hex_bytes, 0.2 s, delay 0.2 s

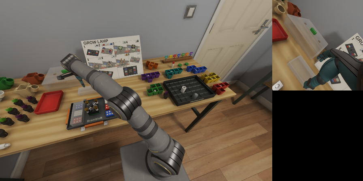R -336 433 473, 0 100 -1, -42 1 91, 74, tips 13 -4 104, 18 83 105, 3 83 105. Base. Camera 549, 0 74 67, 100 0 0

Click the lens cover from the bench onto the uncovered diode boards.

7F681D8357F97FC847145800800800800800800800800800800800800
